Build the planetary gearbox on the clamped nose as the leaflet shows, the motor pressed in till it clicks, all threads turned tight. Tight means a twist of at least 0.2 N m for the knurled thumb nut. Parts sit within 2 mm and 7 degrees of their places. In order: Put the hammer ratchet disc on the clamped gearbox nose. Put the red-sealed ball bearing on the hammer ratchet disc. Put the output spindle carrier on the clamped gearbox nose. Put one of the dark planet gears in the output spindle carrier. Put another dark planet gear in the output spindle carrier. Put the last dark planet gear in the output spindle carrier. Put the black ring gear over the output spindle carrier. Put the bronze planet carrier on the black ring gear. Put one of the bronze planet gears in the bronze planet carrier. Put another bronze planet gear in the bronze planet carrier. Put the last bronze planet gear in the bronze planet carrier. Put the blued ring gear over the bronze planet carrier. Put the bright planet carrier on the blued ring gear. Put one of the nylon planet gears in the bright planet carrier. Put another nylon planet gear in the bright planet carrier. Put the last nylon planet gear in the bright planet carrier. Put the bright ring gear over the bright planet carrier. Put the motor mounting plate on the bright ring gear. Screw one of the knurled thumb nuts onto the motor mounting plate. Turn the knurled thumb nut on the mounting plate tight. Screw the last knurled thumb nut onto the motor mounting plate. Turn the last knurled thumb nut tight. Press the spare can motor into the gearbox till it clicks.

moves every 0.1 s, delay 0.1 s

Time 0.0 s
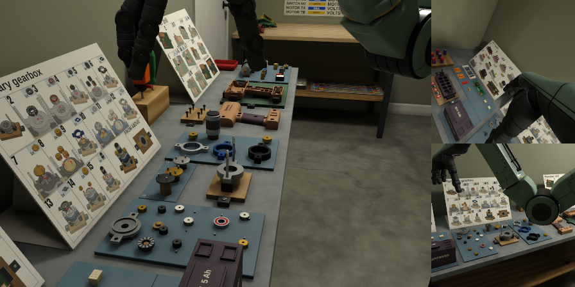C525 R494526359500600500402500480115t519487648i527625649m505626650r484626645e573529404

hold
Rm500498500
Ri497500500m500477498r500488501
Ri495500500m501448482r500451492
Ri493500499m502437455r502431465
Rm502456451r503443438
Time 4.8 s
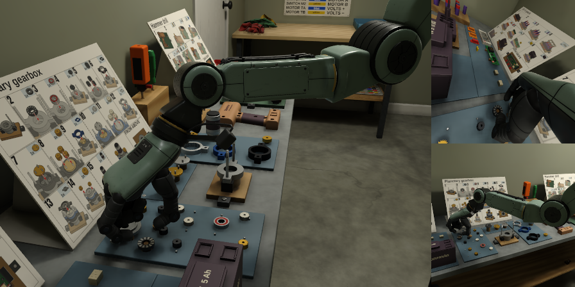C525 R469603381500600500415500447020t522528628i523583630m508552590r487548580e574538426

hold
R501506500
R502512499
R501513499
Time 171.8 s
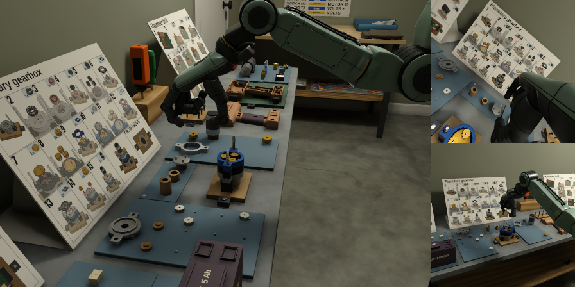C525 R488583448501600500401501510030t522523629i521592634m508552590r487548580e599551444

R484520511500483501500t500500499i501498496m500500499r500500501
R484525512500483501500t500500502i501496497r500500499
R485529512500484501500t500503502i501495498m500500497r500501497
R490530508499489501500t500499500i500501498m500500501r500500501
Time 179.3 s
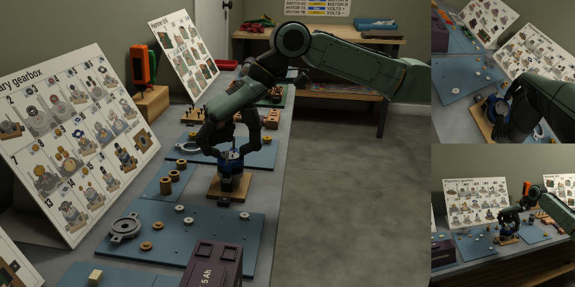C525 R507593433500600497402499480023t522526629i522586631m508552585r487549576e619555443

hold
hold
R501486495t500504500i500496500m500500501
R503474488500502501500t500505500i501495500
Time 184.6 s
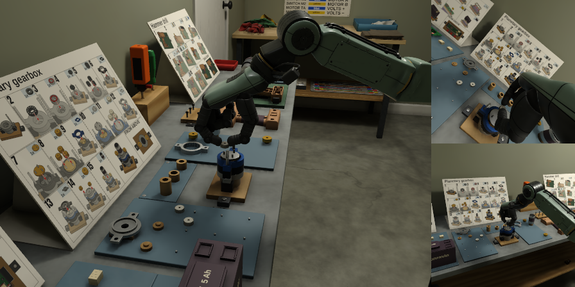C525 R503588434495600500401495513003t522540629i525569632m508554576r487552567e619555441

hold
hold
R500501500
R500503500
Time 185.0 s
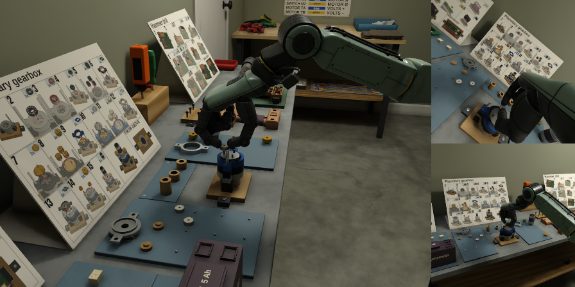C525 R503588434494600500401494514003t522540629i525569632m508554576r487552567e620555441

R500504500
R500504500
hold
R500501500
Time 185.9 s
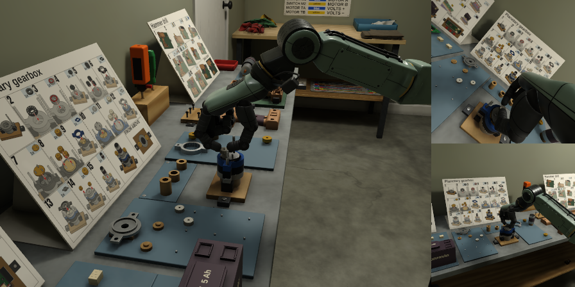C525 R503590433494600500401494514003t522540629i525569632m508554576r487552567e620555441

hold
hold
Rt500503499i500497498
Rt500499500i500499500
Ri500501500
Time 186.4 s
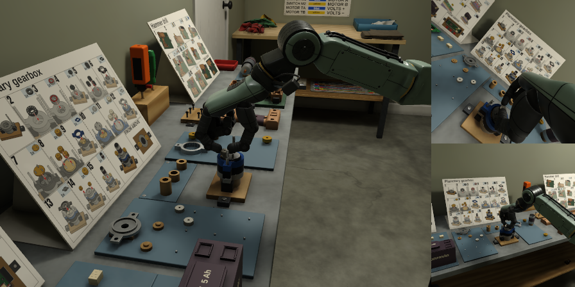C525 R503591433494600500401494513003t522540629i525569632m508554576r487552567e621555441

Rt500499500
Rt500499500i500502500m500500501r500500501
Rt500496500i499506500m500499506r500498505
Rt500498499i499505499m500499507r500497508
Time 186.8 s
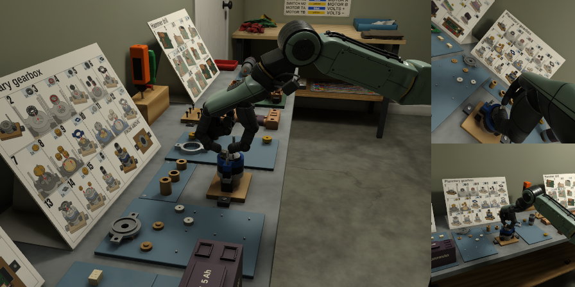C525 R504591433494600500401494513005t522538629i525570632m508554576r487552568e621555441

Rt500500499m500500507r500497508
Rm500500507r500499506
Rt500501500m500499506r500500504
Rm500499504
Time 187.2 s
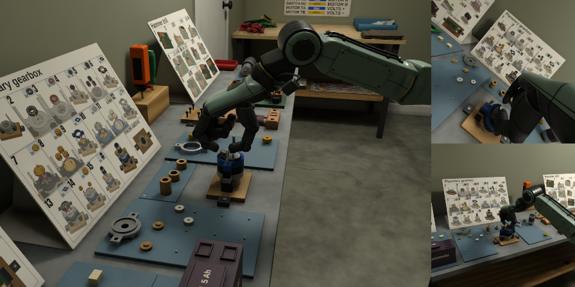C525 R503591433494600500401494513007t522537628i524575631m508553586r487548578e621555441

Rm500500502
Rr500500501
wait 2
R496486496500502500500t500497500i500503500
R491474489500505500500
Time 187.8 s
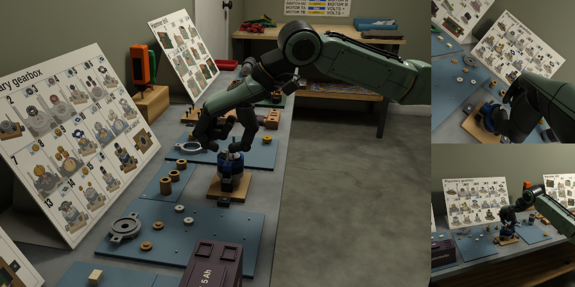C525 R503591433494600500401494513007t522538628i524575631m508553589r487548580e621555441

R482482478500510500500
R474499469500515499500
R470514466501517499500
R471523466501516500500
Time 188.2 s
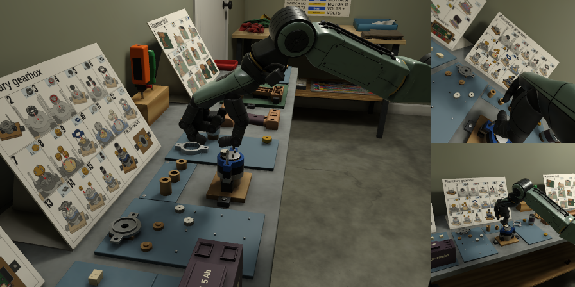C525 R494585423495600501405495531011t522535628i524578631m508553589r487548580e606553436

R475529469500515501500
R478531473500513501500
R484529481500509500500
R490524488500506500500
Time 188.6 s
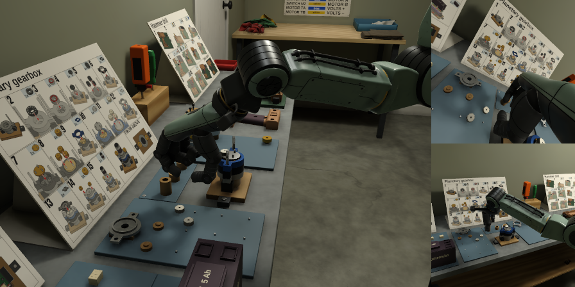C525 R484598410495600503414494551011t522535628i524578631m508553589r487548580e593548428

R495515494
hold
hold
R501500501
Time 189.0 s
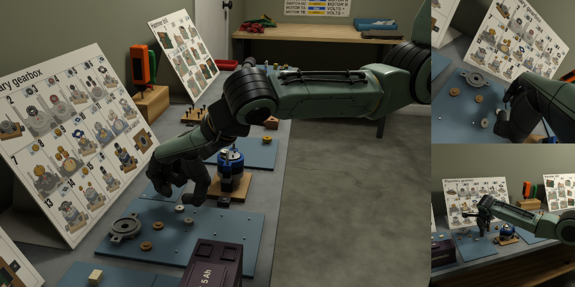C525 R482603408496600504416494554011t522535628i524578631m508553589r487548580e592547426

hold
hold
R500506500
R500512501
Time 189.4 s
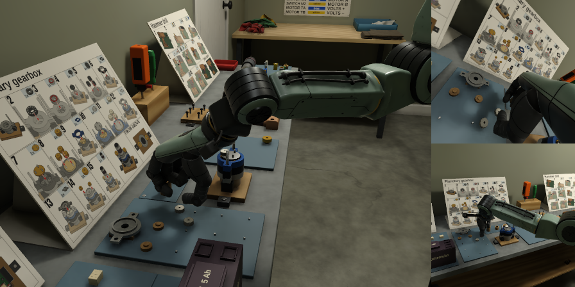C525 R482603408495600503416494554011t522535628i524578631m508553589r487548580e592547426

R500513501
R500510500
R500506500
hold
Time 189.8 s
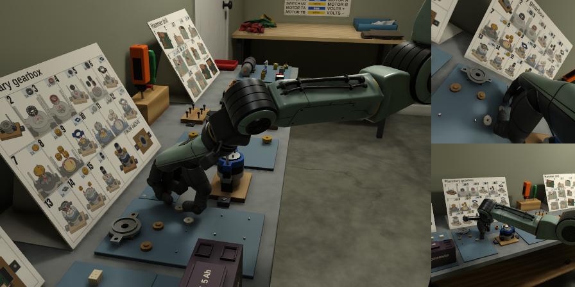C525 R482608409496600503416494554011t522535628i524578631m508553589r487548580e592547426

hold
Rt500501501i500498500
Rt500505500i500495500
Ri500495500
Ri500495500
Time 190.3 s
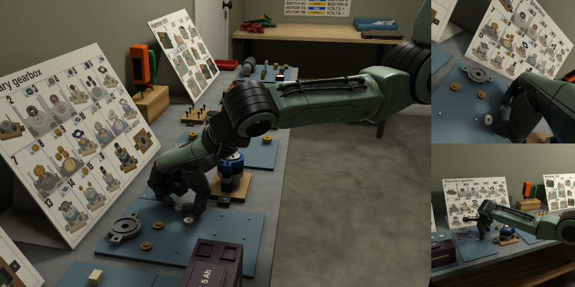C525 R482609409495600503416494554007t522538629i524575631m508553589r487548580e592547426

Ri501495500
Rt500501500i501495500
Rt500501500i501495500
Rt500499500i500499499
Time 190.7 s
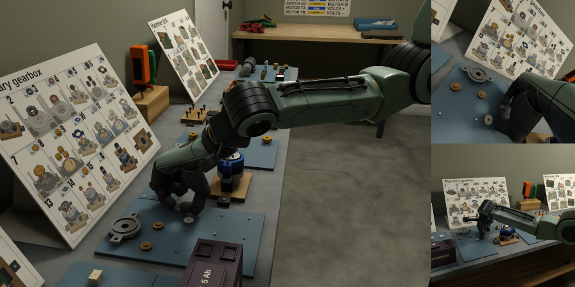C525 R482609409495600503416494554002t522540629i525569631m508553589r487548580e592547427

Rt500502499i500498498m500500499r500500498
Rt500504498i500497497m500500496r500500496
R501498500t501504498
R501490500t501505498i501495499m500500496r500500496
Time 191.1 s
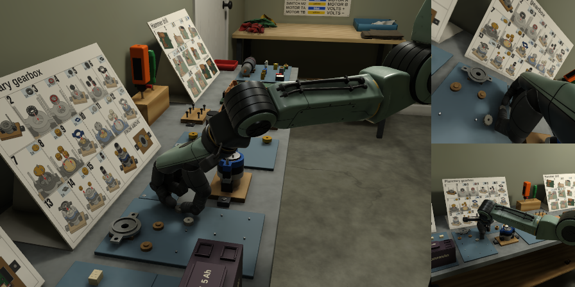C525 R482609409495600503416494554002t522539629i524569630m508553588r487549578e592547426

R500483500m500500496r500500497
R500488500i501495498m500500496r500500497
R500496500m500500496r500501497
hold
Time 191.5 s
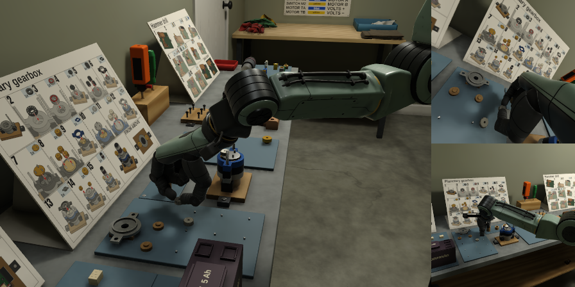C525 R482604409495600503416494554002t522539629i525568631m508553582r487549573e592547427

Rm500500497r500501497
R501498501500501500500m500500497r500501497
R507485507500502500500
R514472514500504500500m500501498r500501498
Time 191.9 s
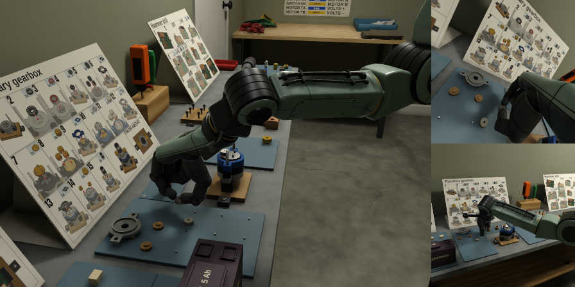C525 R482603409495600503416494555002t522539629i525568631m508553578r487550569e593548427

R522467522500507500500
R527467528500508500500
R531471532500509499500
R533475534501510499500
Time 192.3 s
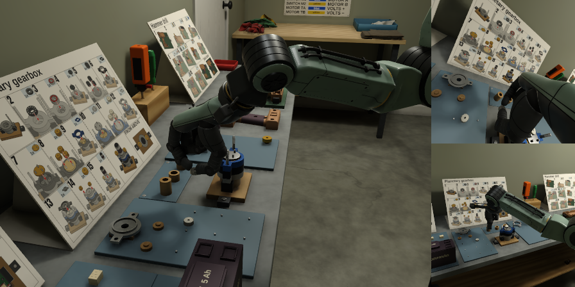C525 R492588419495600503422494563003t522539629i525568631m508554576r487551567e602551432

R534484535501511499500
R533495535501510498500
R525509526501507498500
R514519514500505499500
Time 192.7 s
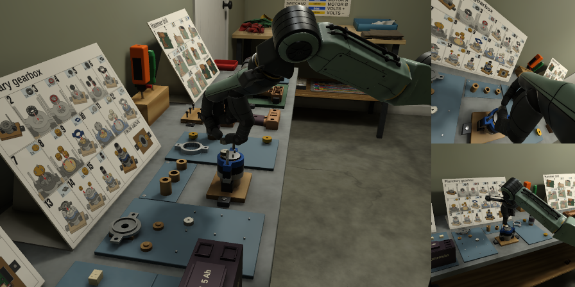C525 R507583434496600504432494573003t522539629i525568631m508554576r487551567e612554437

R505515506
hold
hold
hold
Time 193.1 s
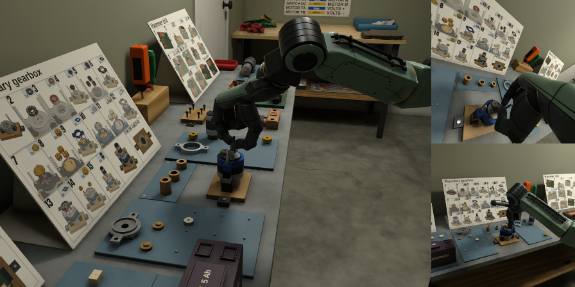C525 R509588436497600504434495575003t522539629i525568631m508554576r487551567e614554437

R501502500
R501503499
R500504499
R500504500
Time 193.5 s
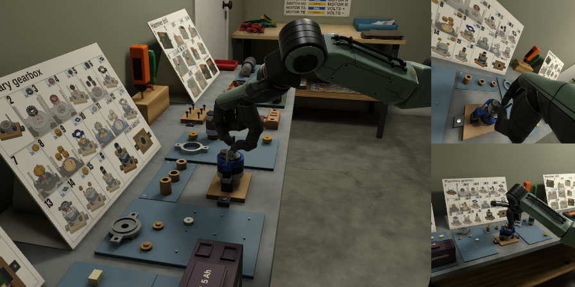C525 R509589436497600504434495575003t522539629i525568631m508554576r487551567e614554437

hold
hold
hold
R500498500
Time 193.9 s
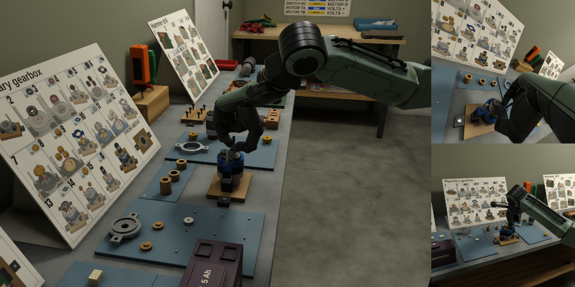C525 R509590436497600504434495575003t522539629i525568631m508554576r487551567e614555437

R500494500
hold
hold
hold
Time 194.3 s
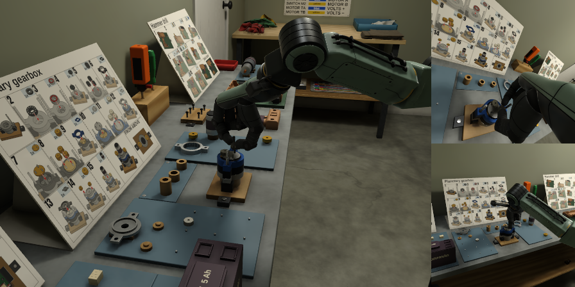C525 R509588436497600504434495575003t522539629i525568631m508554576r487551567e614554437

R500501499
R500503498
R500504499
R500504500
hold
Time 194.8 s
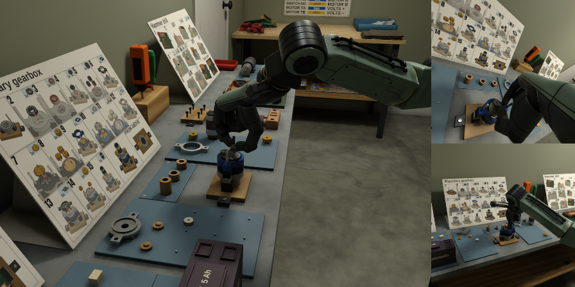C525 R509589435497600504434495575003t522539629i525568631m508554576r487551567e614554437

hold
R500498500t501506497i501497498r500501500
R500495500
R500495500
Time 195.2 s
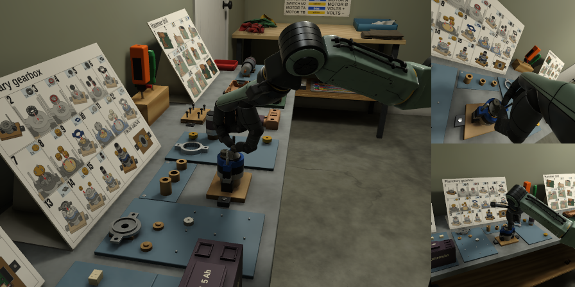C525 R509589435497600504434495575003t522539629i525568631m508554576r487552567e614554437

hold
hold
hold
R499502501
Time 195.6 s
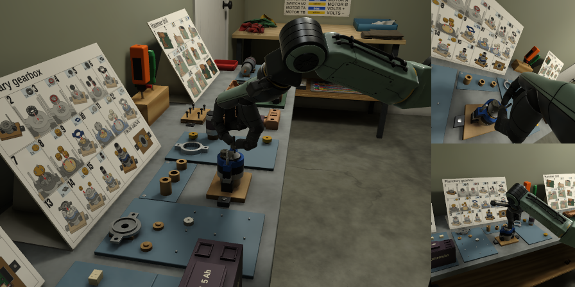C525 R509588435497600504434495575003t523540628i525569631m508554576r487552567e614554437

R499503502
R500504502
R500504501
R500502500
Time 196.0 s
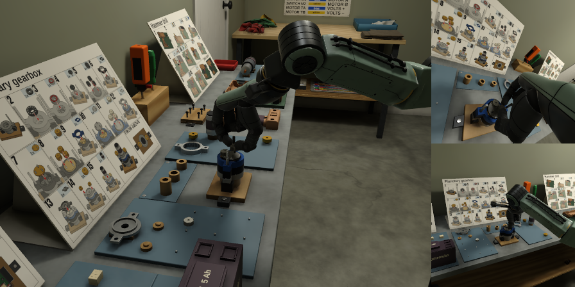C525 R509590436497600504434495575003t523540628i525569631m508554576r487552567e614555437

hold
hold
hold
R500503500
R500505499
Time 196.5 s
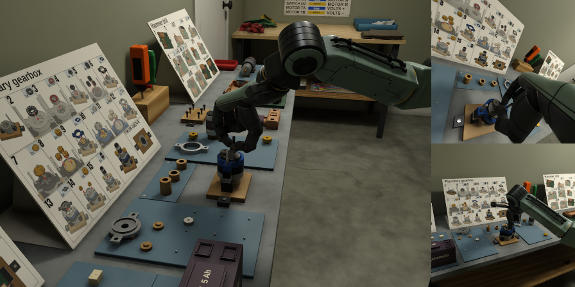C525 R509590436497600504434495575003t523540628i525569631m508554576r487552567e614555437

hold
hold
hold
hold
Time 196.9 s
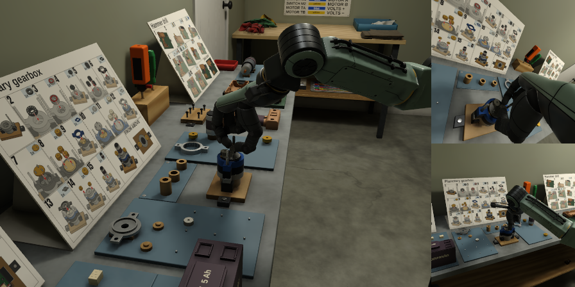C525 R509590436497600504434495575003t522540627i525570631m508554576r487552567e614555437

R501498500
R501494500
R500494500
hold
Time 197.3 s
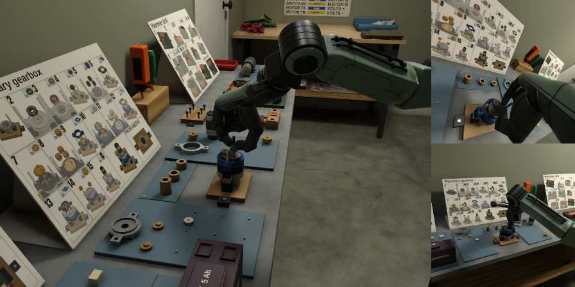C525 R509589436497600504434495575003t523540628i525570631m508554576r487552567e614555437

hold
hold
R499487494501499500500
R499476485501498500500
R498481471500496500500
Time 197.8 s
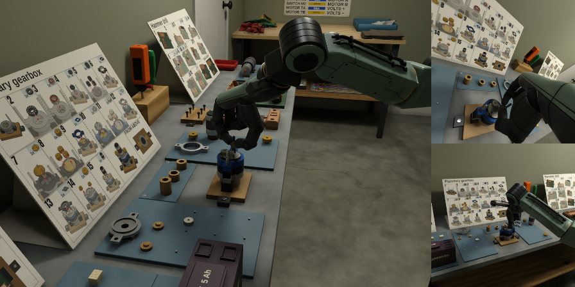C525 R509585434497600505434494575003t523540628i525570631m508554576r487552567e612554436

R497495460500494500500
R497508456500493500500
R497517457499493500500t501504499i500494498
R498525460499494500500
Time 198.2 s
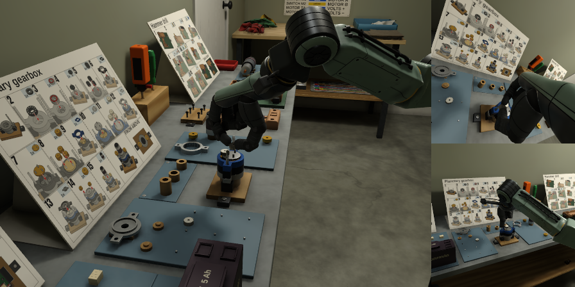C525 R508584417496600505427494568003t523540628i525570631m508554576r487552567e609553432

R498529464499495500500
R498534469499495500500
R499537475499496500500
R499533484499497501500
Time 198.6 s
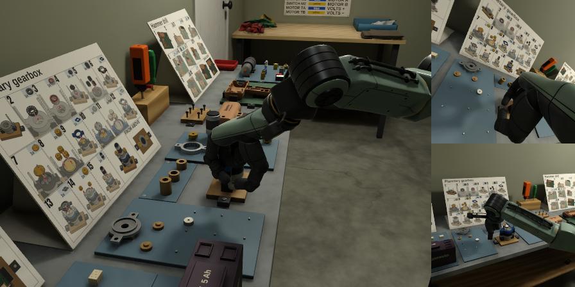C525 R507598402496600505422494563003t523539629i524569631m508554576r487552567e608552428

R499525493
R500514498
R501505500
hold
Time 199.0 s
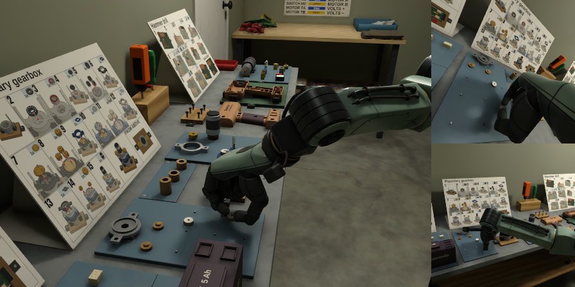C525 R506607398495600504421494561003t523539629i524569631m508554576r487552567e608552428

hold
R499503501
R499506501
R500505500
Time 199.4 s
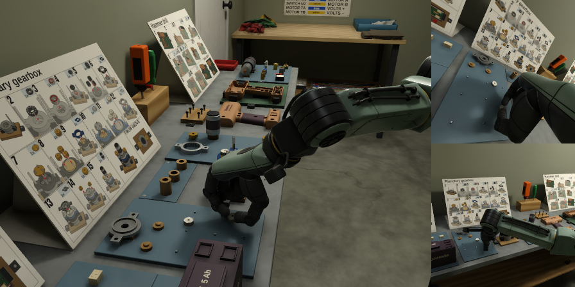C525 R506608399495600504421494561003t523539629i524569631m508554576r487552567e608552428

hold
hold
Rt500504498i501496498
Rt500501499i500499499
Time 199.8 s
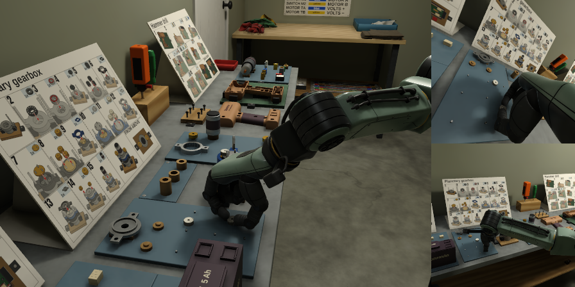C525 R506609399495600504421494561003t523539629i524569631m508554576r487552567e608552428

Rt500499500i500501500
hold
Rt500498500i500501500
Rt500496500i499506499m500499506r500498505
